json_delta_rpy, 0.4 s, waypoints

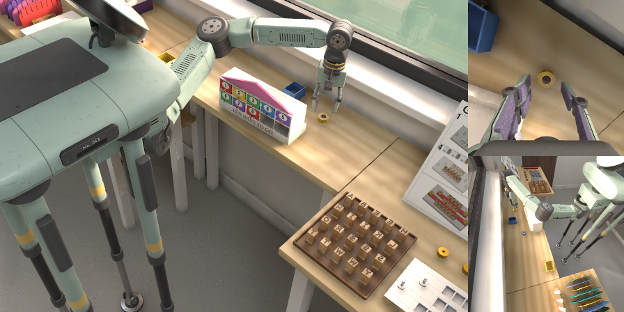R 742 -219 961, 0 0 -100, 46 -89 0, 50. Base. Camera -265 -789 1862, 51 48 -71, 70 -71 2

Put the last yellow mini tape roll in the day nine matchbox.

{"arm": {"position": {"x": 0.0, "y": 0.1, "z": -29.6}, "rotation": {"roll": 0.0, "pitch": -0.1, "yaw": 0.0}, "grip": 0.38}, "base": {"forward": 0.0, "left": 0.1, "turn_left": 0.0}}
